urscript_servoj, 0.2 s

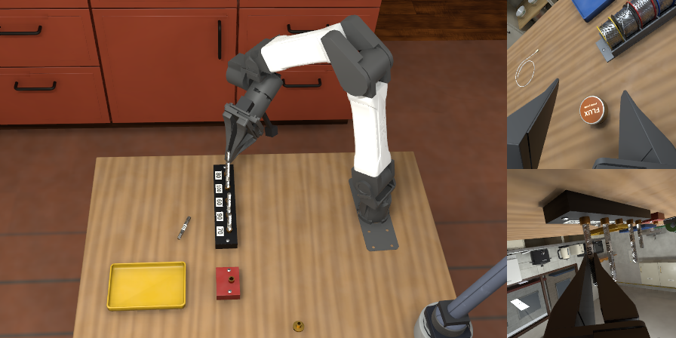R joints -46 16 111 62 28 -100, 364 -426 70, 59 67 -46, -75 66 -1, 8. L joints -35 -63 165 32 56 107, 286 300 111, 82 -11 -57, -49 -64 -59, 75. Camera 461 502 1129, -10 -64 -76, -99 11 4
servoj([-0.8012, 0.2729, 1.9417, 1.0790, 0.4832, -1.7489]) # right
rq_move(229) # right
servoj([-0.6105, -1.1069, 2.8796, 0.5516, 0.9819, 1.8685]) # left
rq_move(0) # left

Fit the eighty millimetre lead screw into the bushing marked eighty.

servoj([-0.7926, 0.2845, 1.9657, 1.0348, 0.4929, -1.7488]) # right
rq_move(234) # right
